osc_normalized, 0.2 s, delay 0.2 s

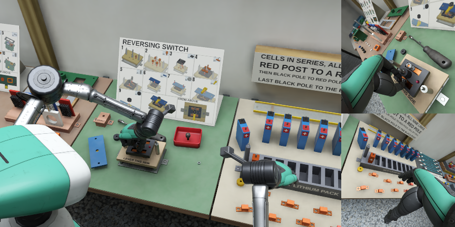R 535 -309 1069, 0 0 -100, 100 0 0, 96, tips 15 -12 123, 21 106 124, 4 106 125, -13 107 122, -28 104 102. L 479 168 940, -2 1 -100, 4 -100 -1, 2, tips 15 -34 125, 16 -58 126, 7 -45 65, -10 -41 57, -22 -41 52. Base. Camera -41 -550 1926, 50 52 -69, 68 -73 -5

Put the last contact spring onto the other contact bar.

[0.000, 0.000, 0.000, 0.000, 0.000, 0.000, -1.00, 0.000, 0.000, 0.000, 0.000, 0.000, 0.000, 0.000, 0.000, 0.000, 0.000, 0.000, 0.000, 0.000, 0.000, 0.000, 0.000, 0.000, 0.000, 0.000, 0.000, 0.000, 0.88, -0.001, 0.014, 0.001, 0.000, -0.017, 0.002, 0.000, 0.000, 0.000, 0.000, 0.000, 0.000, 0.000, 0.000, 0.000, 0.000, 0.000, 0.000]
